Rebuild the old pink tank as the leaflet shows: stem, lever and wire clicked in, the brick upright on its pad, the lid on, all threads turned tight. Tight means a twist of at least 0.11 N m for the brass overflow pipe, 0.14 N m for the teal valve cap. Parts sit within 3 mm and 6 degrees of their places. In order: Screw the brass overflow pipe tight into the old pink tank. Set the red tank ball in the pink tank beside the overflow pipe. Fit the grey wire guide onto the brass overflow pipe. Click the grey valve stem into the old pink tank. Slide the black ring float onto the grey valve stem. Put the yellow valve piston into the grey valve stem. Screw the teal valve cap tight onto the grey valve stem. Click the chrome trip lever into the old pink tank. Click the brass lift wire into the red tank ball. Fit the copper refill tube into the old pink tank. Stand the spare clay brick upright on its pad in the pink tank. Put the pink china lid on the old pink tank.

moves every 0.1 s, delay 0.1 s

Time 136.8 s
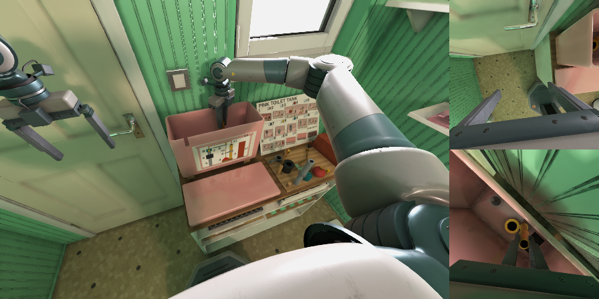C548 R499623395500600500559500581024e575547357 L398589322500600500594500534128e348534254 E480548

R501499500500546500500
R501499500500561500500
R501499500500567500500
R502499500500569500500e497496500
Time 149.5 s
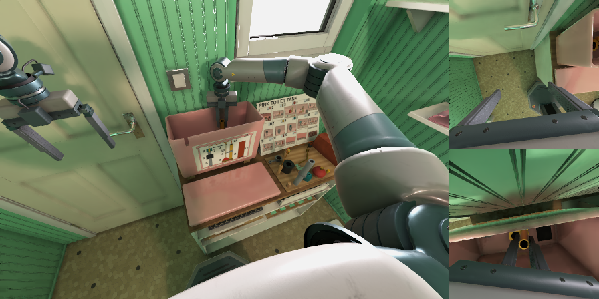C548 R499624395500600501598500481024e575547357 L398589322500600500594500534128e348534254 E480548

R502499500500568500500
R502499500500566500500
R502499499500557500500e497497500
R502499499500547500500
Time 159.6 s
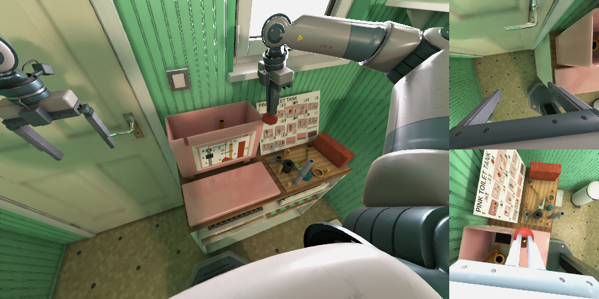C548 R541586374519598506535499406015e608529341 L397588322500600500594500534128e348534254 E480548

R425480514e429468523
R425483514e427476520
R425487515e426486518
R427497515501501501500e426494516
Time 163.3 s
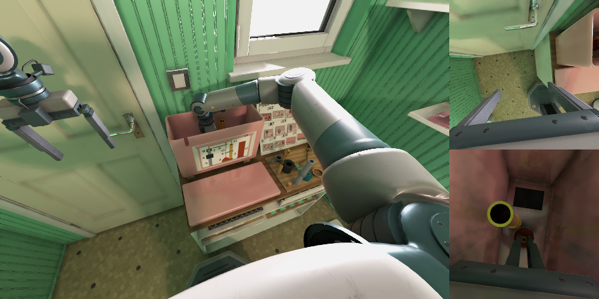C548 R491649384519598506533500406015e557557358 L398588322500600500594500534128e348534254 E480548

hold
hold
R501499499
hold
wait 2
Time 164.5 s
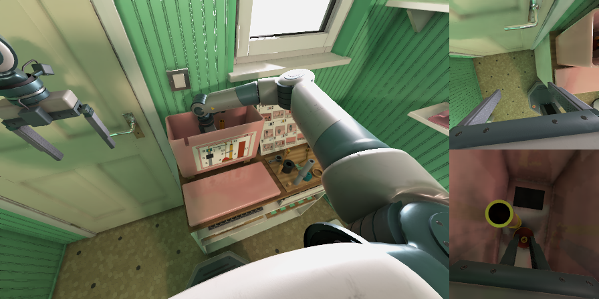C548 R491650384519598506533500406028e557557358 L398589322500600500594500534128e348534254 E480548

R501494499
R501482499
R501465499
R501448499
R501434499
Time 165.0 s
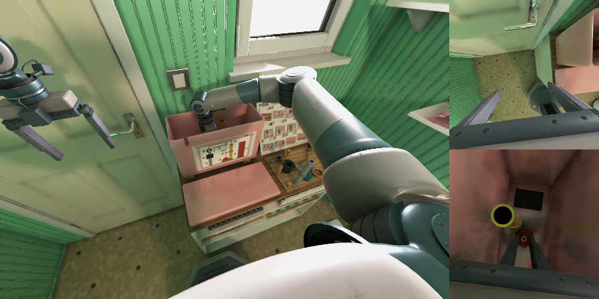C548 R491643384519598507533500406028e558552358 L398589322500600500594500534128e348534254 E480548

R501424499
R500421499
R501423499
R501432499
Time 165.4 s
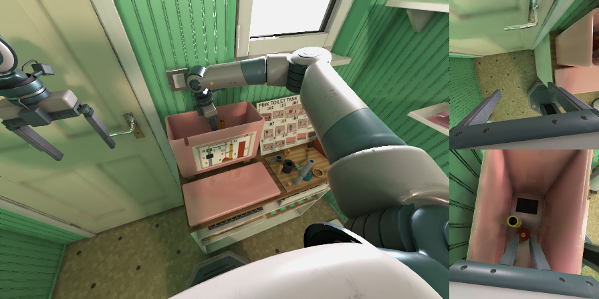C548 R491618384519598507533500406028e560538357 L398588322500600500594500534128e348534254 E480548

R501446499500498500500e497471495
R505461499500497500500e502477495
R514474499499495500500e511485496
R529482498499493501522
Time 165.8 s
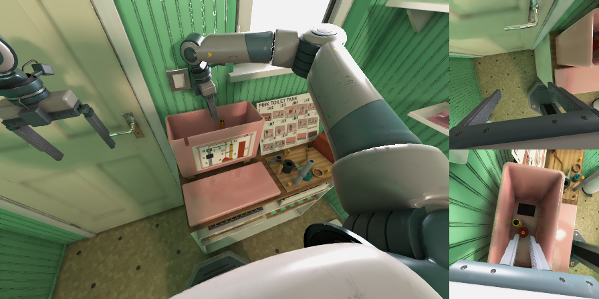C548 R492600384519598507536500407028e562529355 L398589322500600500594500534128e348534254 E480548

R546488497499491502500
R562491497499489502500
R574493496498488502500
R579495496498487502500
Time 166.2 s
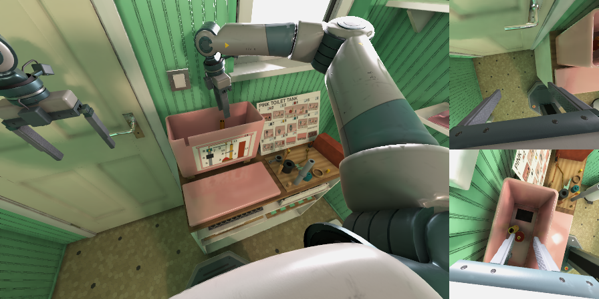C548 R508596383516598508546500411050e582529352 L398589322500600500594500534128e348534254 E480548

R581496496498487502500
R581497496498486502500e574510470
R582497495497486502500
R581500495497486502500
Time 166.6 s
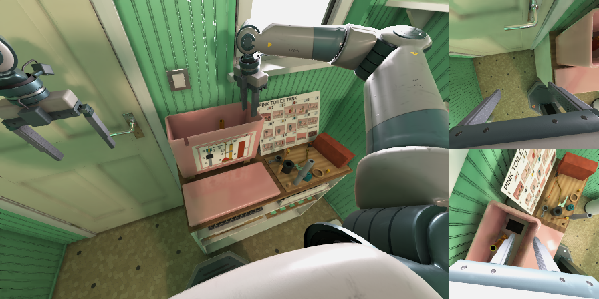C548 R535594382511599509560500420050e609532342 L397588322500600500594500534128e348534254 E480548

R580507494497486502500
R577518495498484502500
R571532495497483502500
R560546496497482501500e539525466
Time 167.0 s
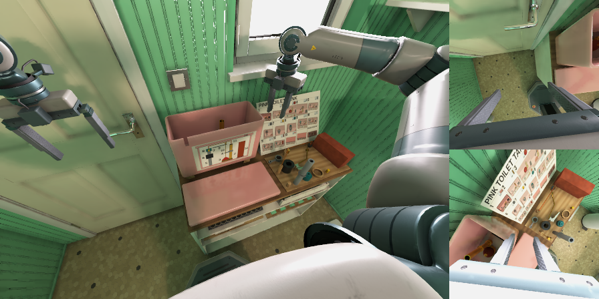C548 R562598381506600507573500432050e631541327 L397588322500600500594500534128e348534254 E480548

R545560496497482501500e528525474
R530570497498482501500e517521483
R517577497498484501500
R508579497498485501500
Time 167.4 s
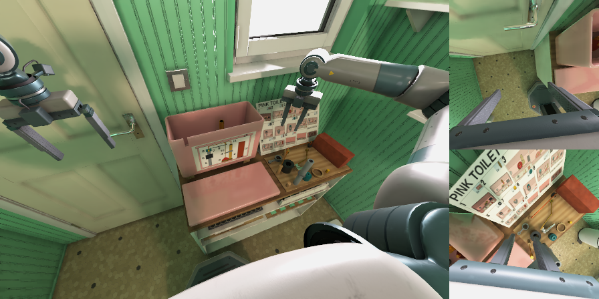C548 R577619380503600505586500450050e639549320 L397588322500600500594500534128e347534254 E480548

R502580498498486501500
R500577498498487502500
R499571498498488502500
R499560498499490501500
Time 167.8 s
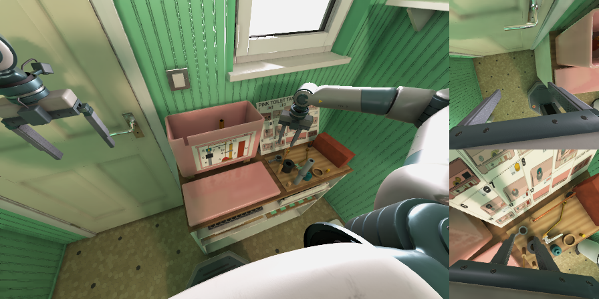C548 R579647380501600501594499465050e637556322 L397588322500600500594500534128e348534254 E480548

R499545498499492501500
R499529498e491507509
Re495502505
R499504499501499500500
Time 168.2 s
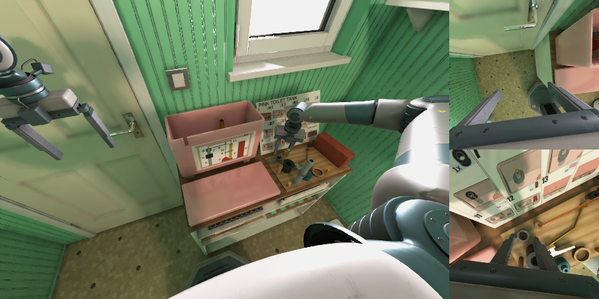C548 R579662379500600500596500473050e634560325 L397588322500600500594500534128e348534254 E480548

hold
hold
hold
hold
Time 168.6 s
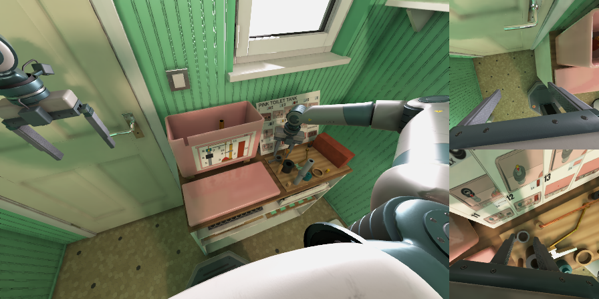C548 R579663380500600500596500474050e634560325 L397588322500600500594500534128e348534254 E480548

hold
R499498499
R498498499
hold
R499498499
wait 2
R500506499
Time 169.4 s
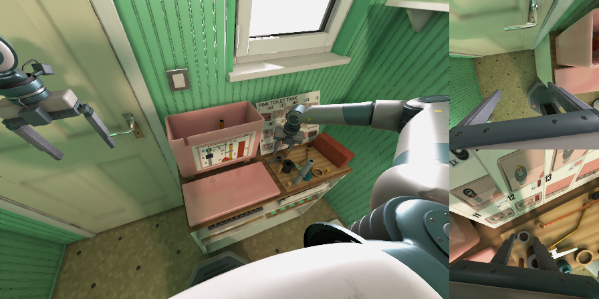C548 R578663380500600500596500474050e634560325 L397588322500600500594500534128e348534254 E480548

R499513499
R499517499500501500500
R499515499
R500509499
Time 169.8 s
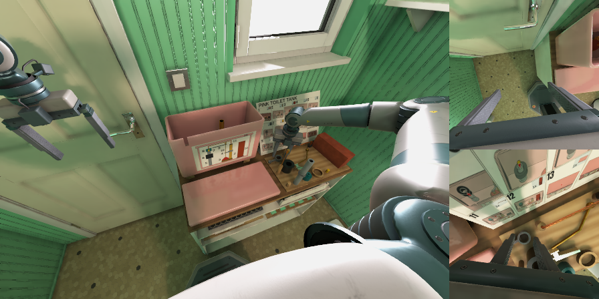C548 R578667380500600500596500473050e632562326 L397588322500600500594500534128e348534254 E480548

hold
R500500499
R500499499500500500460
R500499499500500500460
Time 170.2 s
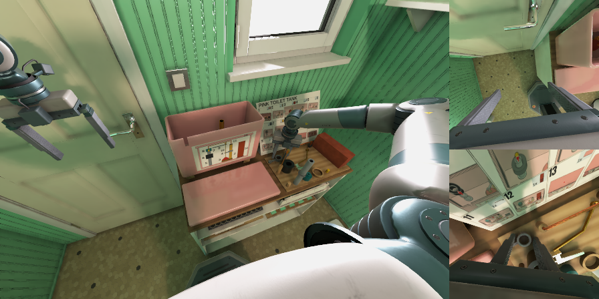C548 R578669380500600500596500473050e632562326 L397588322500600500594500534128e348534254 E480548

R500499499500500500460
R500499499500500500490
R500498499500500500490
R500492499500500500490
R500484499
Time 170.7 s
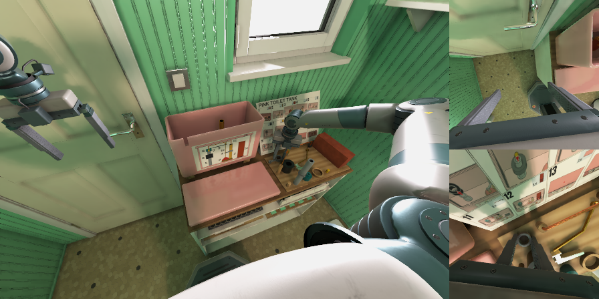C548 R578669380500600500596500473036e632562326 L397588322500600500594500534128e348534254 E480548

R499476499
R499472499
R500475499
R500481498
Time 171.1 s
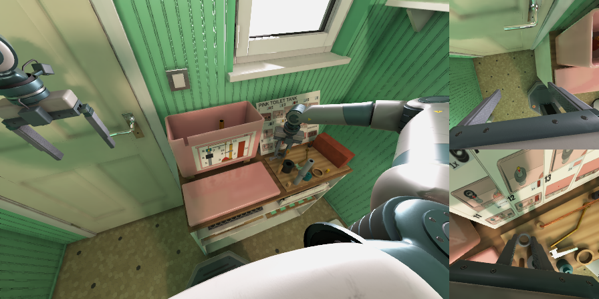C548 R578661380500600500596500473036e634560325 L397588322500600500594500534128e348534254 E480548

R500488499
hold
hold
hold
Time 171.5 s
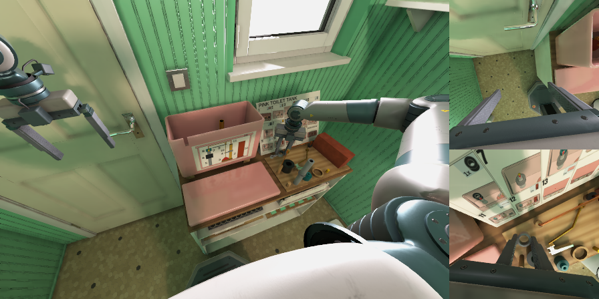C548 R578658380500600500596500473036e635559324 L397588322500600500594500534128e348534254 E480548

hold
R499487499500498500500
R499473499500497500500
R499453499500495500500
R500439498500494500500e506481494 Le501501503
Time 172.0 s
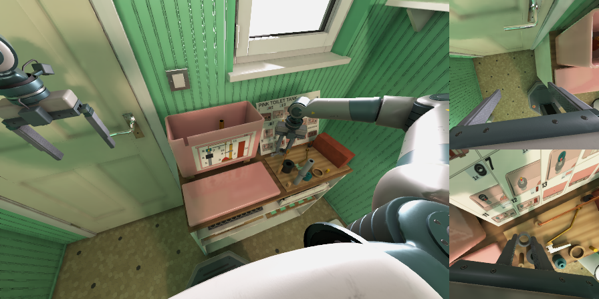C548 R578651380500600500597500476036e636557322 L397588322500600500594500534128e348534254 E480548

R500427499500493500500e505478494
R500421499500492500500e504478495
R497419499499491500500e500480499
R493419500499491500500e495478504
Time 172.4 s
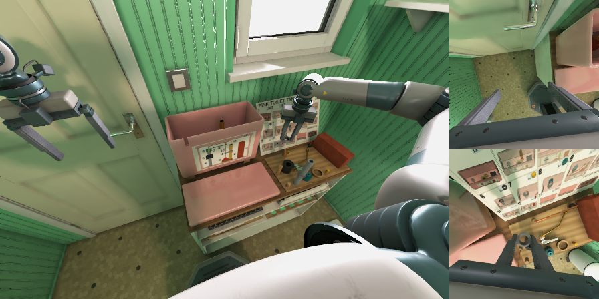C548 R578625380499600501599501485036e639550320 L397589322500600500594500534128e348534254 E480548

R483421502499490499500e487477513
R471426505500489499500e478473521
R454438508500488499500
R440452510500488500500
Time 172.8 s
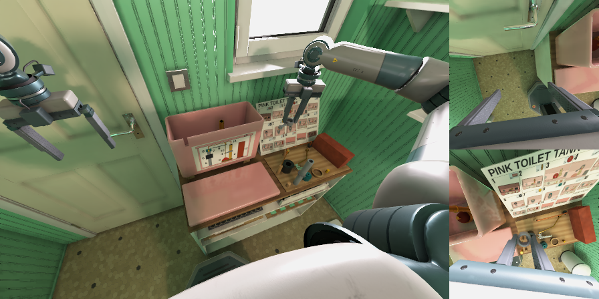C548 R569600382500600500600501498036e633541325 L397589322500600500594500534128e347534254 E480548

R428470512500489500500
R423486513500489500500
R420499514500490500500e438487541
R420506514500491500500
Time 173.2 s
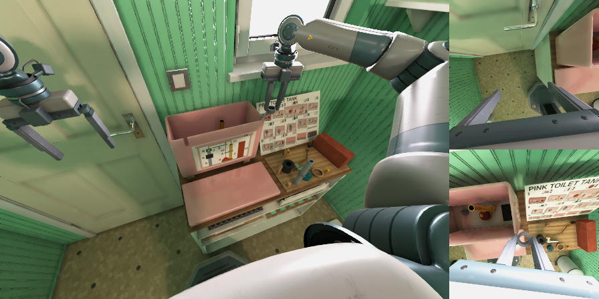C548 R544593386500600500599500511036e615535339 L397588322500600500594500534128e348534254 E480548

R420508514501492501500
R421510513501492501500
R423511513501491501500
R427513513501492501500e433503522
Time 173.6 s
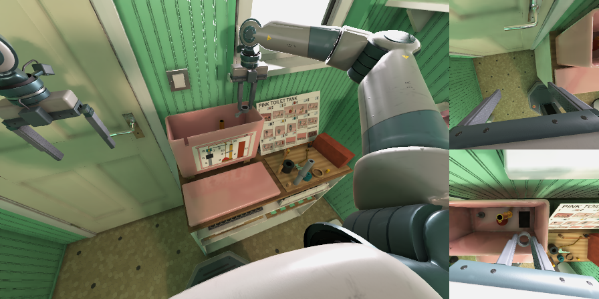C548 R517596392500600499598500521036e591534350 L397588322500600500594500534128e348534254 E480548

R439513511501493501500
R454514508501494501500
R473518504501495501500
R488523502
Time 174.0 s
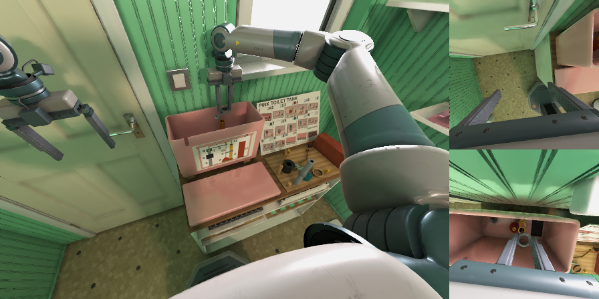C548 R499601395500600499596500529036e575535355 L398588322500600500594500534128e348534254 E480548

R497525501501498501500
R501524500
R502516499
R501508499
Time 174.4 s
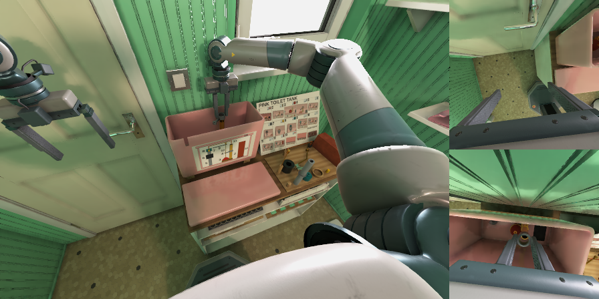C548 R498609395499600500595501530036e574540356 L398588322500600500594500534128e348534254 E480548

R501501499
hold
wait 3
R502499499
hold
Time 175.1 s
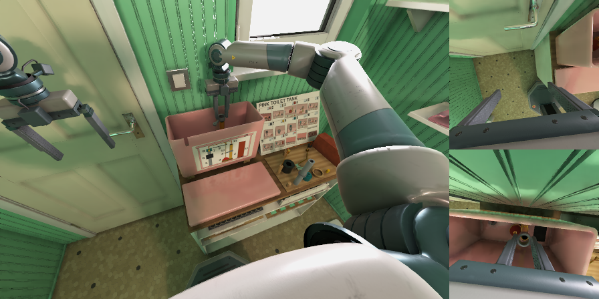C548 R498610395499600500595501530036e575540356 L398588322500600500594500534128e348534254 E480548

hold
hold
R501500499
R501502499
R501504499
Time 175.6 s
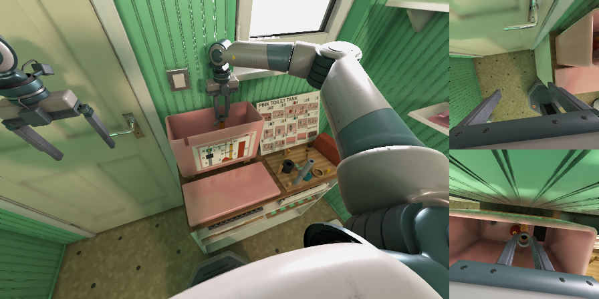C548 R498610395499600500595501530036e575540356 L398588322500600500594500534128e348534254 E480548

R501506499501501500500
R501506499
R501506499
R501505499500500500500
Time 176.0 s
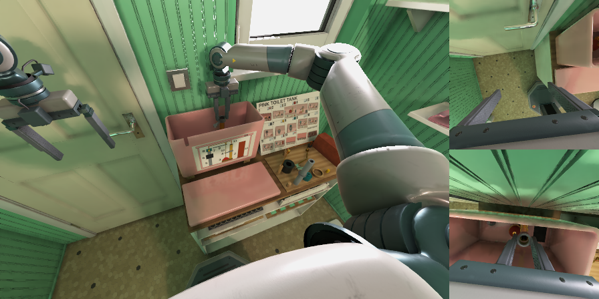C548 R499613395499600501596500530036e575541356 L398588322500600500594500534128e348534254 E480548

R501506499
R501506499
R501505499
hold
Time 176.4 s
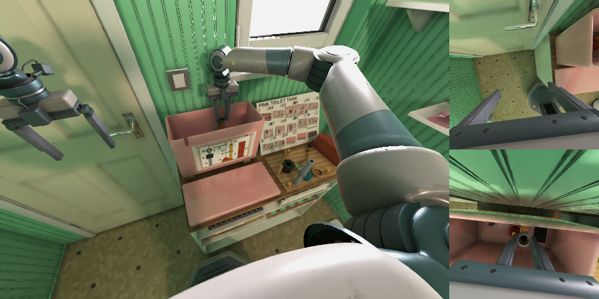C548 R499615395500600501595500530036e575542356 L398588322500600500594500534128e348534254 E480548

hold
hold
R500508499
R500518499
R500527499
